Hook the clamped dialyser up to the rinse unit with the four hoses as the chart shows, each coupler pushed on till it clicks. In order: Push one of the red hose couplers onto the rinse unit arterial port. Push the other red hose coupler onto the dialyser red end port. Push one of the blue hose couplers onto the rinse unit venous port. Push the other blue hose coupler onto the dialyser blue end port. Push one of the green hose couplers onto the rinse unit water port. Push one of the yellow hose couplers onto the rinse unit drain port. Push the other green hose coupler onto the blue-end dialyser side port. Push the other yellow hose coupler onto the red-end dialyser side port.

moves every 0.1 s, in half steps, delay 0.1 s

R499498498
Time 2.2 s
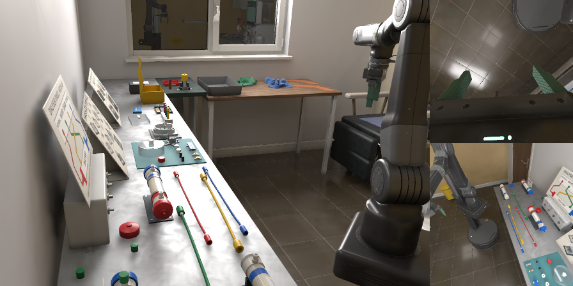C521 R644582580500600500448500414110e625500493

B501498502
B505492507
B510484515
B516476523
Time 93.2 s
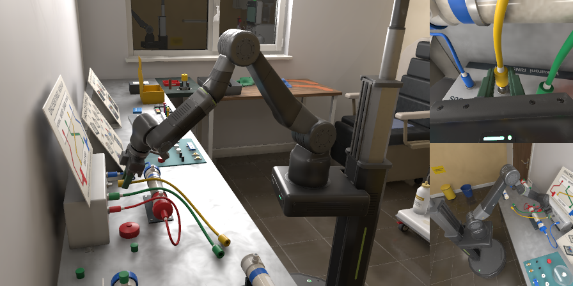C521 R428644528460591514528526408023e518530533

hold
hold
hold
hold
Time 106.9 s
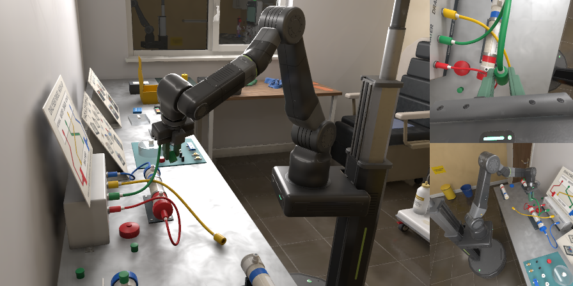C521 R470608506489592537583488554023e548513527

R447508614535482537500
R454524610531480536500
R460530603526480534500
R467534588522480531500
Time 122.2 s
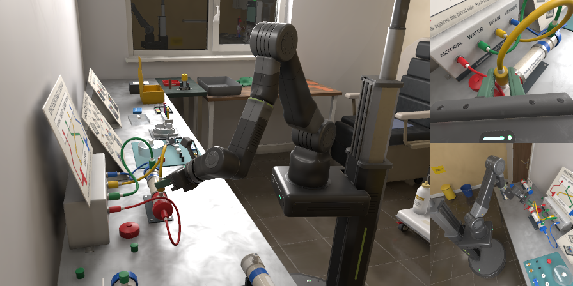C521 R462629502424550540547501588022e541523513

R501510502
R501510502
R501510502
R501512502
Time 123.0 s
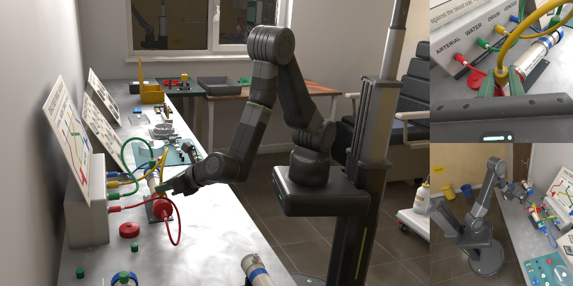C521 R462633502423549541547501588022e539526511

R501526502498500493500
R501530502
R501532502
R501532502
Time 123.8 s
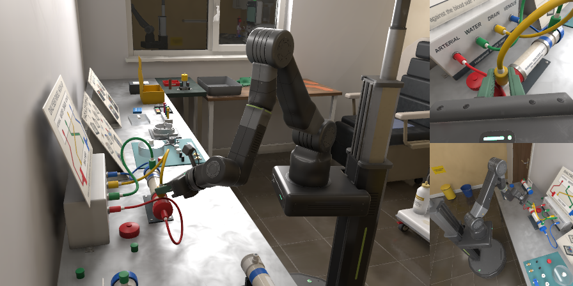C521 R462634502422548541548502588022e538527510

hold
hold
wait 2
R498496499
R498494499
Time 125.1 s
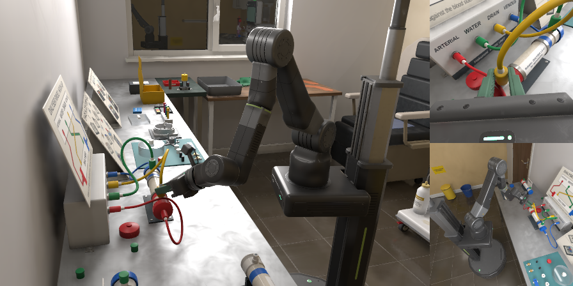C521 R462634502423549541548501588022e538527510

hold
hold
R501498502
R504496501
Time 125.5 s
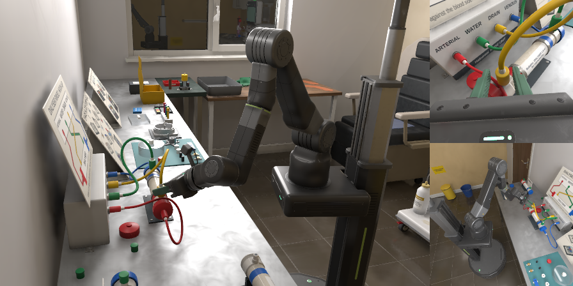C521 R461634502423549541548501588038e538527510

R511490497
R521484491
R535474485
R545466480
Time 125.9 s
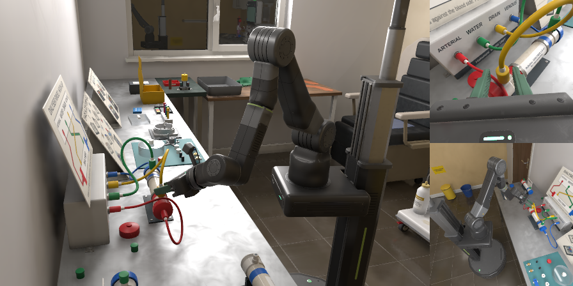C521 R463632501423549541548501588038e540526510

R550458479
R552454479500500500512
R552444484
R551434488500500500540
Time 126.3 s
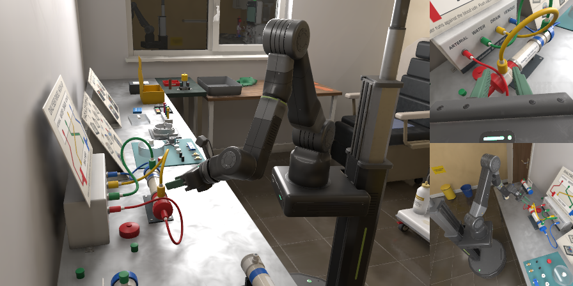C521 R473624496423549541548502588038e550520510

R546432492500500500540
R539438494500500500540
R528452497500500500540
R519468499
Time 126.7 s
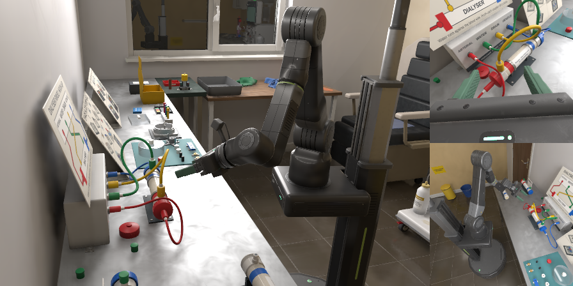C521 R482612494423549541547502588078e562512516

R510484501
hold
hold
hold
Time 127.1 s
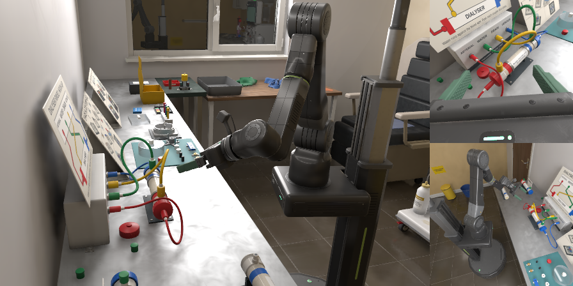C521 R486606493423549541547501588110e565510519

R499498502
hold
hold
hold
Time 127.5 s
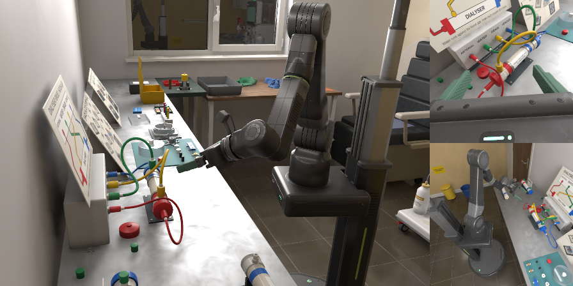C521 R485606493423549541547501588110e565510519

hold
hold
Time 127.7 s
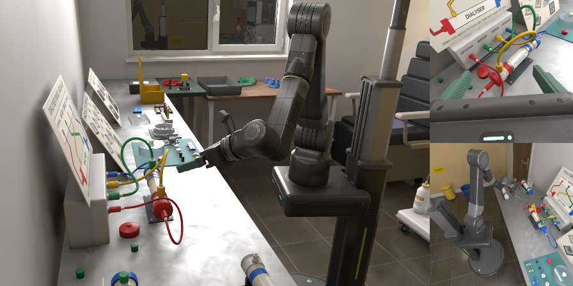C521 R485606493423549541547501588110e565510519

R499500502
hold
hold
hold
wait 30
done
